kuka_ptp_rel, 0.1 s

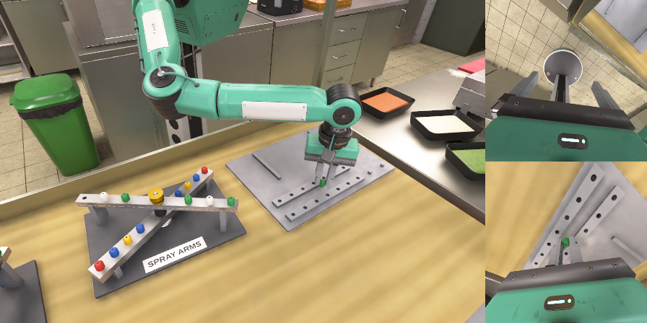R joints 61 40 -59 71 -115 93 -87, 705 -356 52, 1 0 -100, -93 -37 -1, 14. L joints 111 24 -81 123 -65 94 -79, 371 27 353, 1 0 -100, 0 -100 0, 110. Torso joints 713. Base. Camera 823 -899 549, -42 64 -65, 83 56 1

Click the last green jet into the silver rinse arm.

R: PTP_REL {A1 -0.73, A2 2.71, A3 0.57, A4 2.95, A5 0.91, A6 0.41, A7 0.45}
R: GRIP(0.0)
L: PTP_REL {A1 -0.02, A2 0.05, A3 0.00, A4 0.01, A5 -0.01, A6 0.00, A7 -0.04}
